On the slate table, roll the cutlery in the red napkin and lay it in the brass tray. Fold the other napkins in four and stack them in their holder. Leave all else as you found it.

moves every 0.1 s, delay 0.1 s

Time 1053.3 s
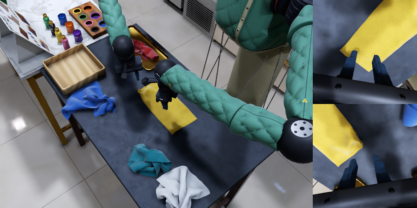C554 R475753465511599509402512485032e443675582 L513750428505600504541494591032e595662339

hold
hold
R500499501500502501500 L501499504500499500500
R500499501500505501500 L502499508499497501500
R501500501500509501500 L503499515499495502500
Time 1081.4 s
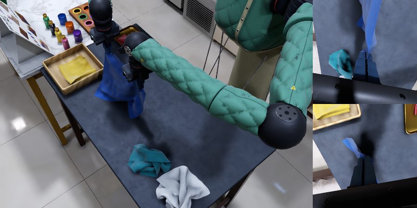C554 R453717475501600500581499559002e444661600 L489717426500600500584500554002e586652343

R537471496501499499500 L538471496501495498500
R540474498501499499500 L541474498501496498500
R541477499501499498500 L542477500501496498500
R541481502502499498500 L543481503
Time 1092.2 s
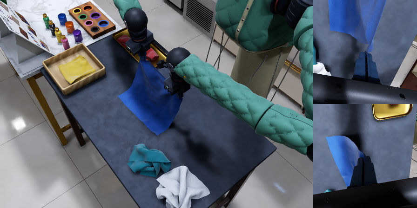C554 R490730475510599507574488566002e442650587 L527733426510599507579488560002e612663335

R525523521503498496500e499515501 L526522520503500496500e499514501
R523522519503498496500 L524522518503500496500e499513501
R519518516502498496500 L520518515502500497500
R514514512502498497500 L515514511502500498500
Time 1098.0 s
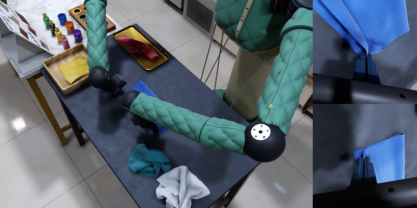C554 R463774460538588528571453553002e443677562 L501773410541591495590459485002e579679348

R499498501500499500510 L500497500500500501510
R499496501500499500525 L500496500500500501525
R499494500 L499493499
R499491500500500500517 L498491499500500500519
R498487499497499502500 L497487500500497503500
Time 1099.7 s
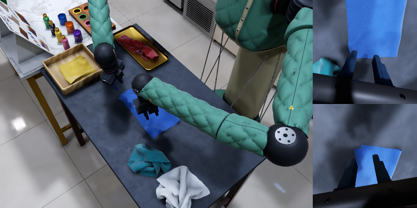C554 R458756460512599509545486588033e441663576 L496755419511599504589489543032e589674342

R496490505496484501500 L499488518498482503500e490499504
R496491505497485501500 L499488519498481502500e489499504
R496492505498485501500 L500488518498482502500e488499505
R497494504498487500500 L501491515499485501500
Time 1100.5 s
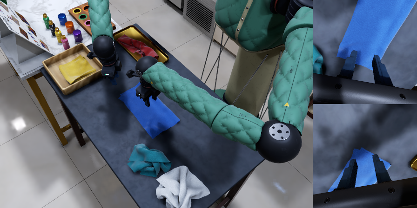C554 R455752463509599507512492599033e441661581 L496748430504600503566495575032e585672344

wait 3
R501498501 L501499501
hold
R500499501
hold
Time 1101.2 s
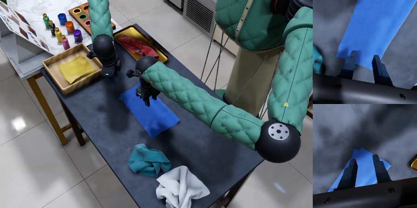C554 R455751463509599507513492599033e441661581 L496748430505600503566495575032e585672344

R501499501
hold
R501499501500499500500 L500499502500499501500
R501499500500497500500 L500499505499497501500
R501500500499494500503 L500499510499493501503
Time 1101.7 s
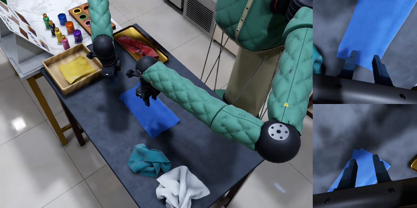C554 R455752463509599507511492599033e441661581 L495748431504600503565495576032e584672344

R502501499499491500500 L499499515499489501500
R502503500499489500500 L498500520498486502500
R503504499499486499500e500504491 L497501523498483503500
R503505499498485499500e499504492 L496501525498482503500
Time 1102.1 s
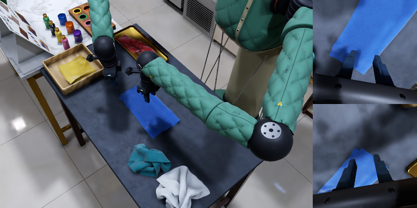C554 R455754463508599507494493600036e441662580 L494749439501600501548499588035e579674347

R503504498498486500500 L496502524498482502500e478508512
R503507499499486500500 L496505526498481502500
R503503498499487500500 L494501524499481503500
R504507499499487499500 L496505524500481502500
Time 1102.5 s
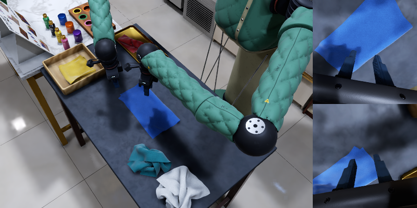C554 R456756462508599507474495597036e441662579 L492751449497600498523502597035e570677352

R504506499498488500500 L496505523500481502500
R504506499498489500500 L495505522499481502500
R504506499499490500500 L494505522500481501500
R504507498499491500500 L493507521500481501500
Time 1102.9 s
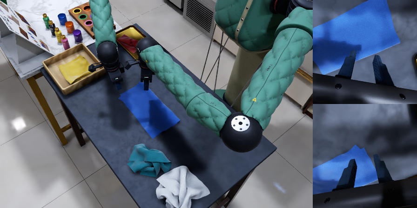C554 R457759462507600506459498591036e441664578 L489753458496600497495503600035e563683358

R504507498498492500500 L493508520500481500500e482513516
R505506499498492500500 L494508518500481500500
R506505499497492500500 L494510519500480500500
R506506499497493500500 L494512519499481500500
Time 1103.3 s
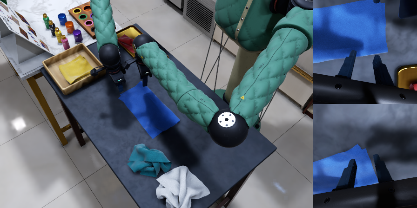C554 R459763461507600504448501585036e441666578 L486758466497600496467503594035e556688364

R505506499497494500500 L494513518499481500500
R506509499497494500500 L494518517499482500500
R507514499497495500500 L493524517499483500500
R506517500498496500500 L494526514499488500500e489518517
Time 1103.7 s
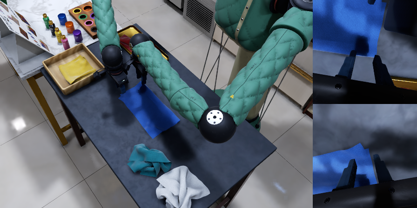C554 R461767461507600500441504581036e442669579 L483766474500600494443505582035e550697372

R503516500 L497521508
R502515500 L499517503
R503514500 L501514501
R503510500 L502511500
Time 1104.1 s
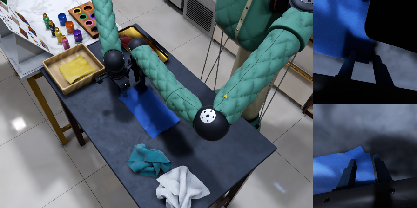C554 R462775461507600499439505579036e442673578 L482774476500600493439505579035e549701375

R502506500 L501506500
R501502500e500502495 L501503500
hold
R501500500 L501499500
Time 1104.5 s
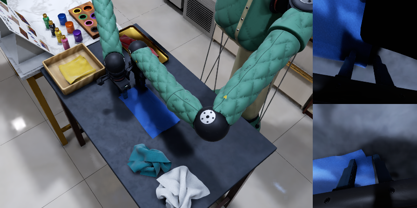C554 R462776461507600499439505579036e442673577 L482776476500600493440505580036e549702376

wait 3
R502500499499500500495 L502499499500500500495
R502500499499500500490 L502499499500500500490
R503500498 L503499498499500499500
R504500497499500499490 L503499497499500499491
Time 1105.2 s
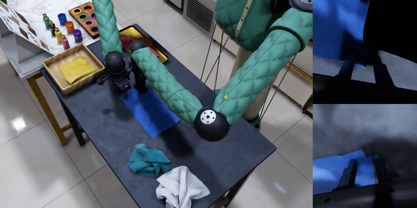C554 R462776461506600498440505579026e442674577 L482776476500600493440506580026e549702376

R504500496499500499490 L503499497
R503500497499500499497 L503499497499500499492
R504500497498500499500 L503498498498500499500
R504500497498500498492 L503498498498500499497
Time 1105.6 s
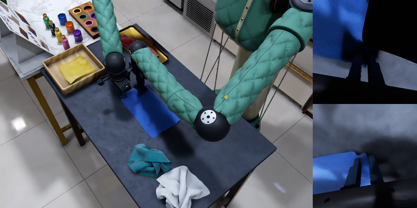C554 R462776460508600497440507580015e442674578 L483776475502600491440508579013e549701376

R504500497 L503499498
R503500497499500499500 L503499497499500500494
R503500497499500500495 L503499497499500500494
R503500498 L503500497
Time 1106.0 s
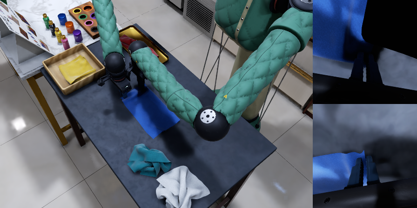C554 R463776459509599495440509579002e442675578 L483776474502599489440510579005e549701375

R503500498
R502500498 L502501498
R502500498 L503500498
hold
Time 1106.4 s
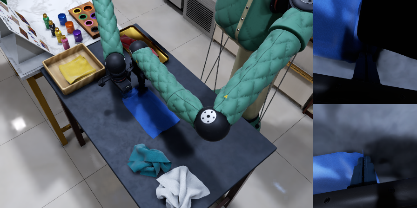C554 R464776458509599495440510579002e442675577 L484776473502599489440510579002e550701375

hold
hold
hold
R502495499501500501500 L502496499501500500500
R503491498502500501500 L503491498502500501500
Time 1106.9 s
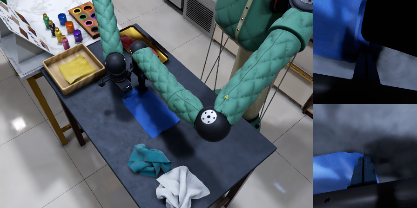C554 R464775458509600496440509579002e442675577 L484775473502599490440509579002e550701374

R503485496503500502500 L503485497503500502500
R504481496503500503500 L504481496503500503500e507493491
R504478496503500503500 L504479497503500503500e507491490
R503479497504500502500 L504479497503500503500
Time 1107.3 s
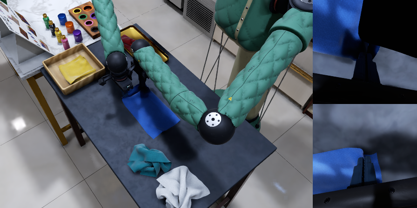C554 R465769456506600500440504580002e442670573 L485769472498600494440504580002e553698370

R503483498503500502500 L504483498503500502500
R502487498502500502500 L503487498
R502493499 L502493499501500501500
R501497499501500500500
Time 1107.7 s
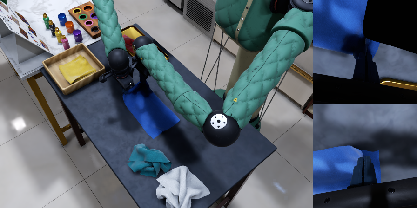C554 R466764456504600503440500580002e441667571 L486764471496600496440501580002e555696368

hold
hold
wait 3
R501499499 L502499499
hold
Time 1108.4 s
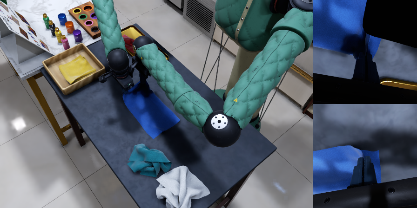C554 R466764456504600504439500580002e441667571 L486764471496600496440500580002e555696368

hold
hold
R502502500499500500500 L501503501
R502506500 L501507503
R502511501498500499500 L501513504
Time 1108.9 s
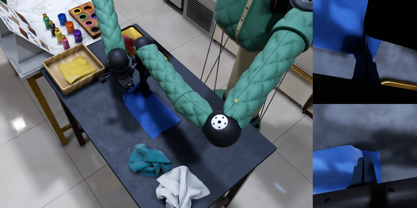C554 R466766456505600503439501580002e442668571 L486765471496600496440500580002e555697368

R502514502497500498500e501512503 L500516505501500499500
R501516505496500498500e501512507 L500519505
R500515506496500498509 L500517505
R498511508 L501512504
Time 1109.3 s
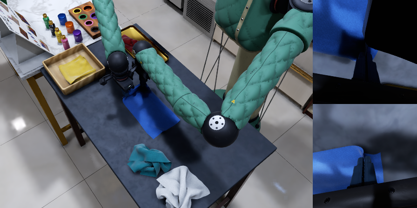C554 R466773457508600498440506579008e442672575 L485773473497600497440500580002e555702370

R496504508499500500521 L501505502
R495500508
R496499507500500500509
R497499505
